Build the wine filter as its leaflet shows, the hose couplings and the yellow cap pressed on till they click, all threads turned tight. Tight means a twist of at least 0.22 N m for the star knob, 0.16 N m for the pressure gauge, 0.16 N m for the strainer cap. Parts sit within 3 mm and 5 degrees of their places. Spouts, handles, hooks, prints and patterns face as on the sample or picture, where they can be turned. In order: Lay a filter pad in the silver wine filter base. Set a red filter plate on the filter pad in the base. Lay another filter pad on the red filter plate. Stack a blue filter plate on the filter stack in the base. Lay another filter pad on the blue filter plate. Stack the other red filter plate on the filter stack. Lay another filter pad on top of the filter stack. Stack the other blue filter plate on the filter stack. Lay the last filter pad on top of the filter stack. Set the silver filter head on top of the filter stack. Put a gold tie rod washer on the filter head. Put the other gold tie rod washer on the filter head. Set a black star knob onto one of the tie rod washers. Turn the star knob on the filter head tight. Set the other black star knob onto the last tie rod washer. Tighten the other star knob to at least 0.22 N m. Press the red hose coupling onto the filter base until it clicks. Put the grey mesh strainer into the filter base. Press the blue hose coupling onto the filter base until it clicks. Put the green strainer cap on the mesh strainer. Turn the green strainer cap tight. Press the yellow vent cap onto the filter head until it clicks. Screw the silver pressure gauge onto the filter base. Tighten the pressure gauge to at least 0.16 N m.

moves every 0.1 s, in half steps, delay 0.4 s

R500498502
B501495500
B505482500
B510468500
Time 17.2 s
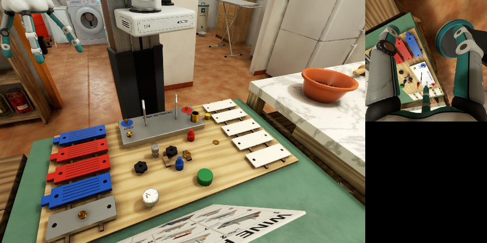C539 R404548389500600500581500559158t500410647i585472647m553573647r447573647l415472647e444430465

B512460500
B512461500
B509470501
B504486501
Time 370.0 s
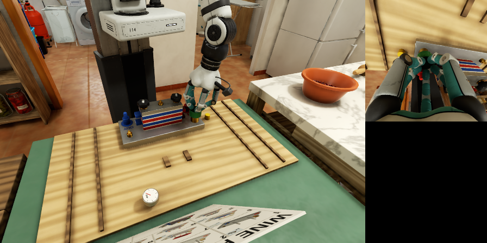C539 R515596390482598501409482536020t500483646i518493647m511515647r489515646l482494646e489450431

hold
R494500502
R494494502t500492504
R496494500502490500500
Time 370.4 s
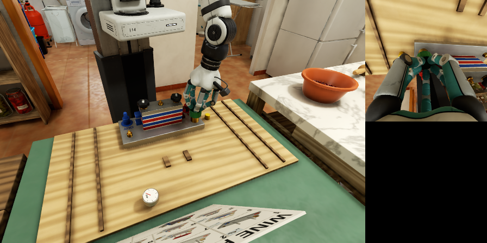C539 R515596390481598501412483543020t500483646i518494647m511515647r489515646l483494646e489450431

R498496500506474500500
R498498500508462500500t500501499
R498498500508454500500t500505498
R496498502510448500500t500505498
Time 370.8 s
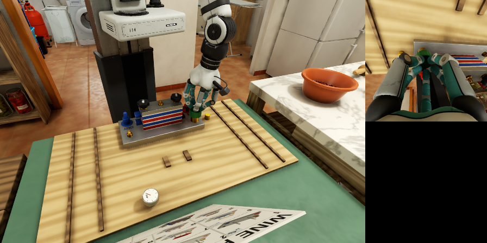C539 R515596390481598501412482543022t500480647i518494647m511515647r489515646l483495646e489449432

R496498502512444500500
R498498500514430499500t500502499
R498498500516414497500
R498500500518402497500
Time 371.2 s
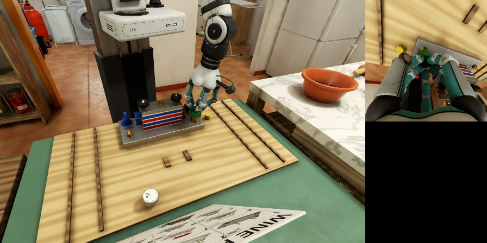C539 R515595390481598501403481512023t500479648i518494647m511515647r489515646l483495646e489449432

R496500500520398499500
R498498500520398499500
R498498500520398499500
R498498500520396499500
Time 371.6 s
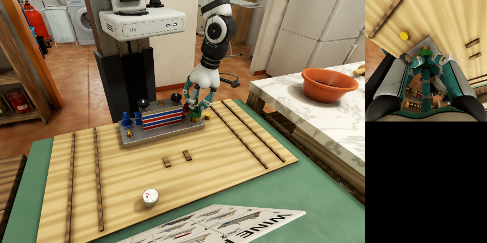C539 R515595390481598501412484455021t500481647i518494647m511515647r489515646l483495646e488449432

R498498500520396499500
R498498500520398499500
R496500500520398499500
R496500500520398499500
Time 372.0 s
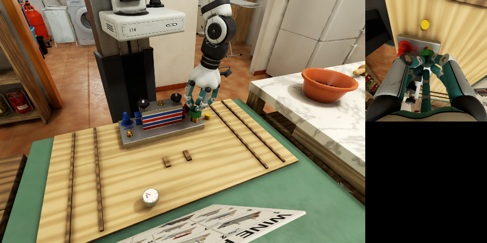C539 R515595390481598501471495405021t500482647i518494647m511515647r489515646l483495646e489449432

R498498500520398499500
R498498500520396499500
R498498500520396499500
R498498500520398499500
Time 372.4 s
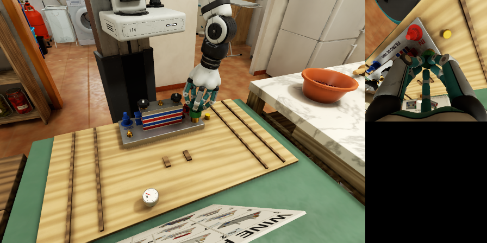C539 R515595390481598501546510412021t500482647i518494647m511515647r489515646l483495646e489449432

R498498500520398499500
R496498502520398499500
R496498502520396499500
R498498500520396499500
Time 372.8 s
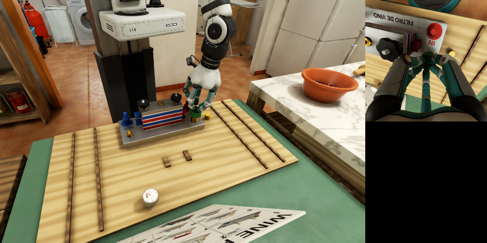C539 R515595390481598501594519473021t500482647i518494647m511515647r489515646l483495646e489449432

R498500500520398499500
R498500500520398499500
R498498500520398499500
R496498500520398499500
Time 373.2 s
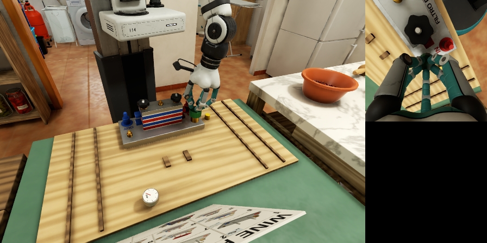C539 R515595390481598501585516550021t500482647i518494647m511515647r489515646l483495646e489449432

R496498500520402497500
R498498500518416497500
R498498500512432500500
R498498502510442500500
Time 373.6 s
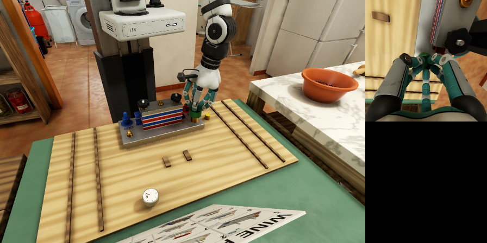C539 R515595390481598501525504597021t500482647i518494647m511515647r489515646l483495646e489449432

R498498502510448500500
R498498500510456500500
R496500500508462500500
R496506500504476500500
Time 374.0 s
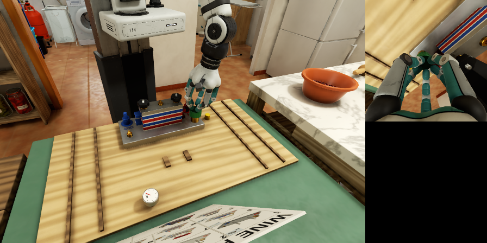C539 R515595390481598501466493594021t500482647i518494647m511515647r489515646l483495646e489449432

R498512500
R498510500498512498500
R496506502494530500500l500498501
R496506502490550500500t500497501l499497501
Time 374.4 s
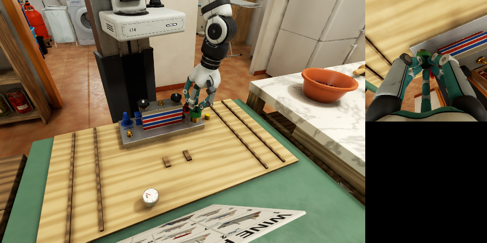C539 R515595390481598501438487578021t500482647i518494647m511515647r489515646l483495646e489449432

R496506500488568500500
R494506500486584501500l498496502
R494506500482598503500t500497502l497496502
R494506498480604503500l497495503
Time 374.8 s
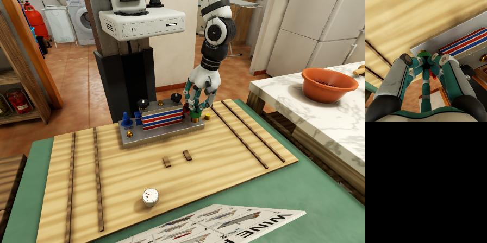C539 R515596390481598501449490585020t500483646i518494647m511515647r489515646l484497645e489450431

R496506498480604501500t500499500r498500501l496495503
R496506498480604501500t500501499
R496506500480604503500r497501502l495495503
R496506500480606503500r496501502l494495503
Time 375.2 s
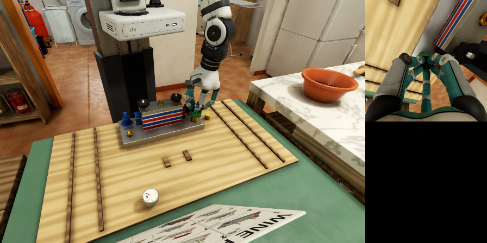C539 R515597390481598501502499600021t500481647i518494647m511515647r491515646l484496645e489450431

R494506500480606503500r496502503
R494508500480604503500r495502503l494497503
R496508498480604503500m500501501r495502503
R494508498478604503500r494503503l497500501
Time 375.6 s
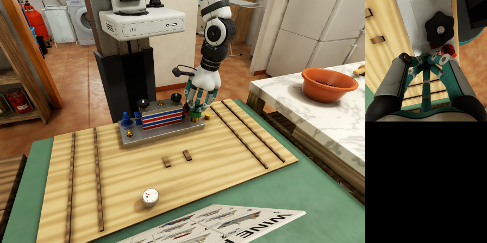C539 R515597390481598501577514562020t500481647i518494647m511515646r491514645l485494646e489450431

R494508498478604501500r493503503l500502500
R494508500480606501500r493504503l503503498
R494508500480606503500m501504502r493505503
R494510500480604503500m501504502l503502498
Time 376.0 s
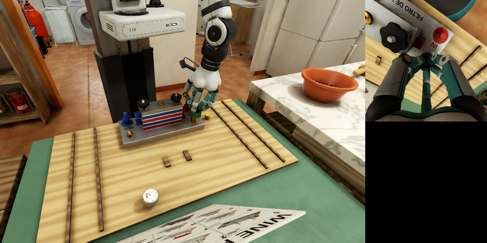C539 R515597390481598501597519487018t500481647i518494647m511513645r492513646l479491649e489450431

R494510500480604501500
R494510498480604501500m501506503r498503502
R494510498480604503500i503504502r499502501
R496510498480606503500i505504502m502508504r501501500
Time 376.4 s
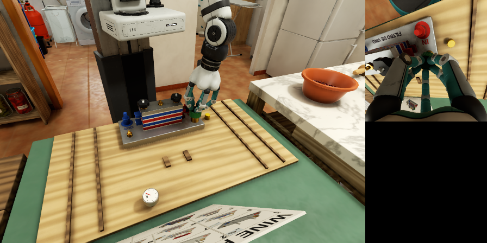C539 R515597390481598501559512420021t500481646i517493646m510513645r487515647l481493647e489450431

R496510498480606503500i507504503r503498498
R496510498478604501500t500501500i509504504m503510505r504497498
R496512496478604501500i509503504m503511505
R498512494478606501500i510503504
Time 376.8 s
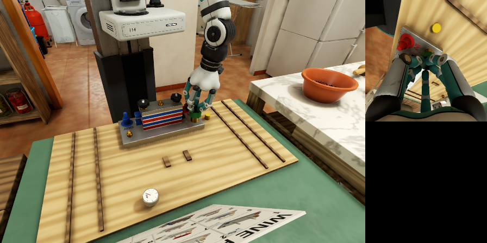C539 R515597390481598501486499401022t500481647i512492644m510511645r485518649l482494647e489450431

R498514492480606503500t500501500
R496516492480606503500t500502500i510500504
R494516490480598503500m501503501
R492516492482588503500t500501501i510498504m501501500
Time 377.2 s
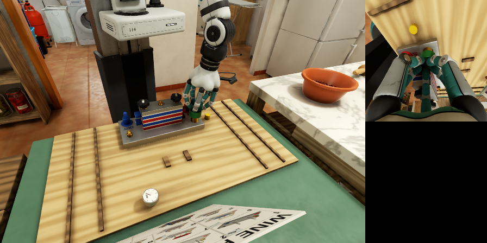C539 R515597391481598501421486440022t500481646i514496645m510516647r489515647l482494646e489450431

R490516494484572503500i509497504m499496498
R488516496488554504500i509496504m499494497
R486516497494534504500i508496504
Rt500498502i508496504m499497499
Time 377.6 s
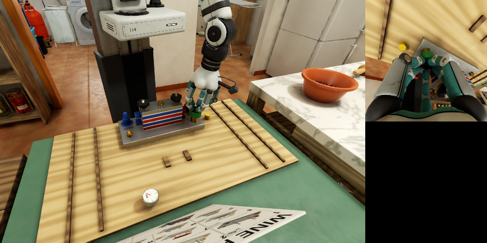C539 R516597391482598502402482510025t500482646i517498646m512521649r489515647l482494647e489450431

R486516499500506504500l502499500
Ri509496505
R486516499i508496504
R486512499t500497502i508495504l503498499
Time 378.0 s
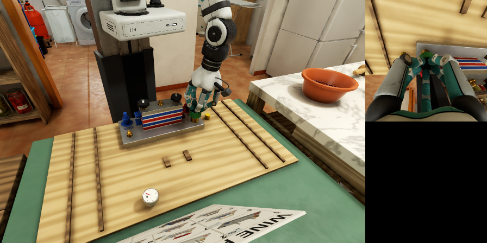C539 R517597390483599501411484543021t500483646i517496646m512516647r489515647l481495647e489450431

R486504499
R486498499l504499499
R488492498l505500498
R492490500502494502500i497501499l506502497
R494492500504480502500t500501499i494503497l507503496
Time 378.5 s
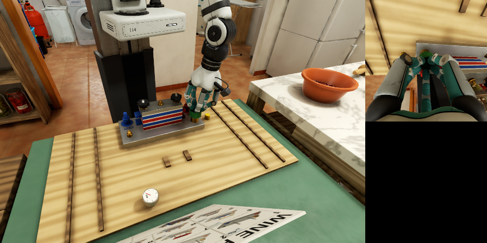C539 R516597390482598501411484543021t500482647i518494647m511515647r489515647l481494647e489450431

R498494502508460502500t500502499i494503497l501502499
R500492502512438500500i496502498l498501501
R498492500512440500500t500501499
R496496500508456500500
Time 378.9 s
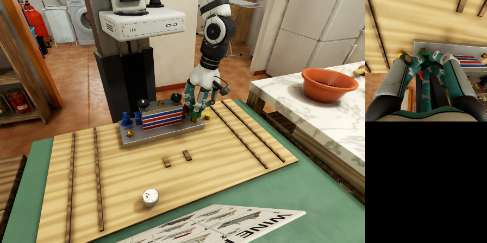C539 R515595390481598501410482539022t500480648i523492649m511515647r489515647l484493646e488449432

R496498500504474500500
R498498500502488500500
hold
hold
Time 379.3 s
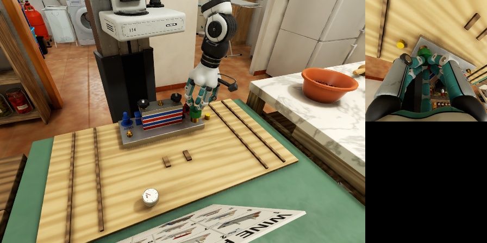C539 R515594390481598501402481499021t500482647i518494647m511515647r489515647l483494646e488449432

R496498500500502498500
R496500500500502496500t500496500i503499500m502503500r498503500l496499500
R496502500500500494500t500493500i507498500m504506500r496506500l493498500
R496504502499500486500t500490500i510497500m506508500r494508500l490497500
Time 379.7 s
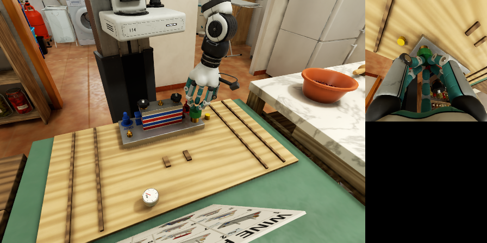C539 R515594390481598501402481490021t500482647i518494647m511515647r489515647l483494647e488448432

R494504502499500480500t500489500i511496500m507509500r493509500l489496500
R492504500497500478500m505507500r495507500
R494506498497500480500
R496514500500496488500
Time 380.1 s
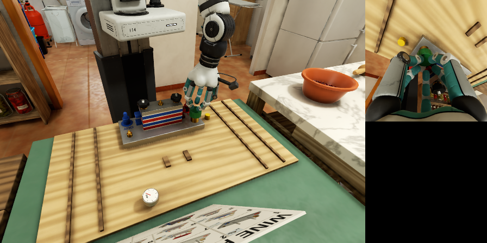C539 R515594390484599501402484491030t500476647i522493647m513518646r487518647l478493646e487448432

R498520502500490496500
R498518500500490498500
R498512500500492500500
R498506500500496500500
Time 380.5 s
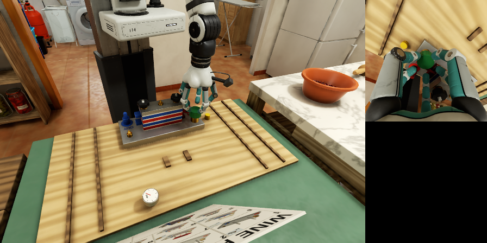C539 R514596390499600499400499491049t500467647i531490647m519526646r481526647l469490646e483446432

hold
hold
Rt500502500i498501500m499499500r501499500l501501500
Rt500505500i495502500m497496500r503497500l504502500
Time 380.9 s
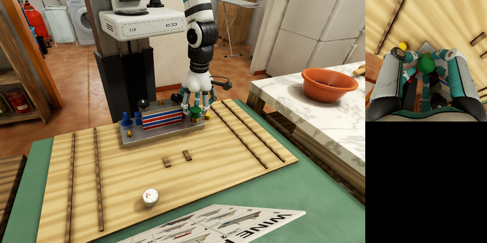C539 R515600390500600500401500484050t500467647i531490647m519527647r480526646l469490646e484448430

Rt500505500i495502500r503497500
Rt500505500i495502500m497496500r503497500l505501500
Rt500501500i494502500m497496500r503496500l502500500
Rt500503499i495501498m498497499r503497499l504501499
Rt500509496i488504494m493490495r508490495l512504495
Rt500514493i481506489m489484490r512484490l519506490
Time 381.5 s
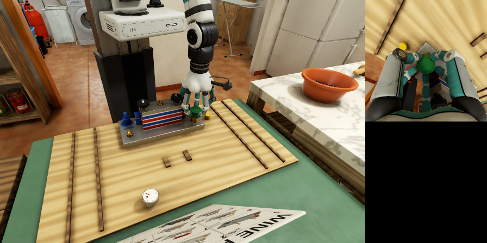C539 R515600390500600499401500484043t500471647i528491647m517524647r482524647l471491647e484448430

R496500502500502500500t500515493i479507489m488483489r513483489l521507489
R496498502500516500500i480507489
R498498502500530500500
R498498500500538500500
R496498500500538500500i481510489m486485490r509482490l520503490
R496498500500524500500i481512489m484486490r507481490l520501490
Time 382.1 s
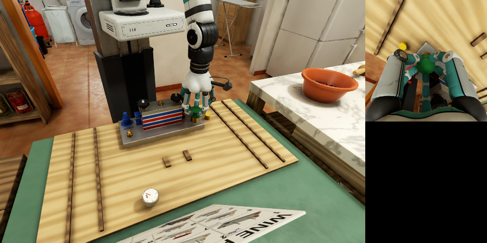C539 R515600390500600499401500485038t500473646i525492646m516522646r483522646l474491646e484448430

hold
Ri482514488m483487489r507480490l520500490
hold
Rt500511495i485508492m488489493r506486493l515501493
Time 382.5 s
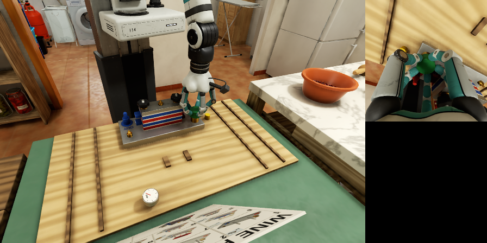C539 R515600390500600499400500510038t500473646i524489646m518520646r487524646l473495646e484448430

R498498500500498500500t500504498i495503498m496496498r502495498l506500498
R498498500500496500500t500499500i500500501m501500500r500501500l500501500
R498498500500494500500l499500500
R498498500500492500500i501500500m500501500r500501500
R498498500500492500500t500499500m500501500
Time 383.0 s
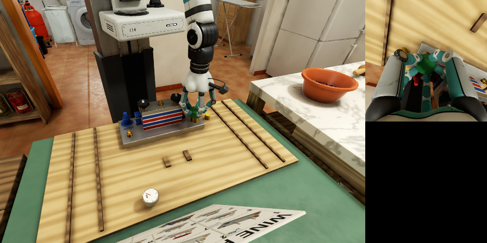C539 R515600390500600499401500512038t500473646i525489646m517520646r486523646l473494646e484448430

R498498500500490500500t500497500i502499499m501502500r498502500l498499500
R496498500500480498500t500496499i503499499m502502499r498502499l497499499
R496500500500474498500t500498500
R498500500500476500500i503500500m501502500r499501500l499499500
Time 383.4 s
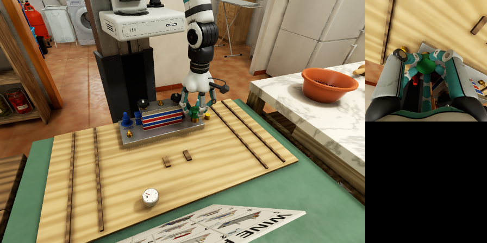C539 R515600390500600499400500507042t500471646i526489647m519522647r485525646l471493646e484448430

R498498500500480500500m500502501r498500501l500499501
R498498502500488500500i501501500
Ri501501500
hold
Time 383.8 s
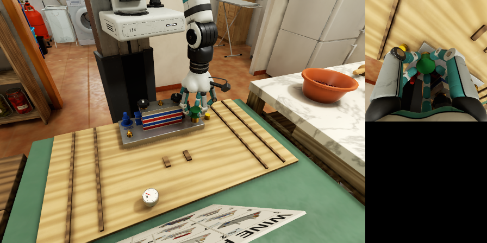C539 R514600390500600499400500494047t500468646i529488646m520524646r483527646l469492646e484448430

hold
Rt500503500i498502500m497498500r501499501l503500500
Rt500505500i496502500m496496500r502497500l505500500
Rm496496500r503496500
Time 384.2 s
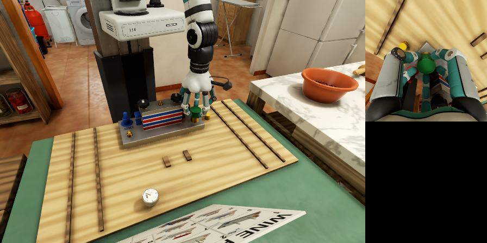C539 R515600390500600499401500484048t500468646i531489646m520526647r481526646l469491647e484448430

Rt500505500i496502500m496496500r503496500l505501500
Rt500499500i496502500m499500499r501499500l501500500
Rt500502499i498501499m497497498r502498499l503501499
Rt500509496i490503495m492489494r507491495l511503495
Rt500515494i483505492m488483491r511484491l519506491
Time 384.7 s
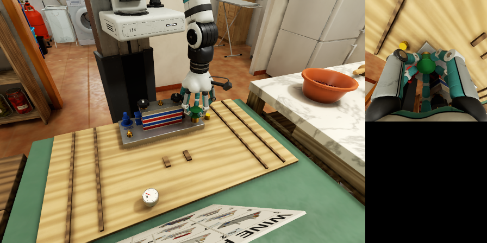C539 R515600390500600499401500484041t500472647i528491647m517523647r483523647l473491647e484448430

R498498500500508500500t500516493i480506490m486481489r513482489l521507489
R498498500500522500500
R498498500500534500500i481507490
R498498500500540500500i482509490m485483489r510482489l521504489
R498498500500534500500m484485489r508480489l521501489
Ri484513491m482487490r506479490l522498490
